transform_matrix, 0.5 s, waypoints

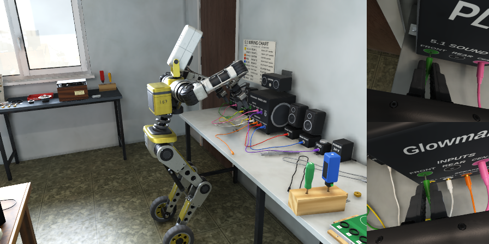R 530 -23 145, 57 -1 -82, -1 -100 0, 9. L 632 433 55, 57 -1 -82, -2 -100 0, 9. Base. Camera -500 -1647 698, 31 89 -33, 94 -34 -4
right matrix: 0.823 -0.011 0.568 0.530 -0.009 -1.000 -0.006 -0.023 0.568 0.000 -0.823 0.145; gripper: 0.009
left matrix: 0.822 -0.020 0.569 0.632 -0.014 -1.000 -0.015 0.433 0.570 0.004 -0.822 0.055; gripper: 0.009
base: 0.000 0.000 0.000

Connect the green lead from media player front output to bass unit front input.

right matrix: 0.821 -0.011 0.571 0.549 -0.009 -1.000 -0.007 -0.024 0.571 0.001 -0.821 0.145; gripper: 0.000
left matrix: 0.821 -0.019 0.571 0.650 -0.014 -1.000 -0.013 0.432 0.571 0.003 -0.821 0.055; gripper: 0.000
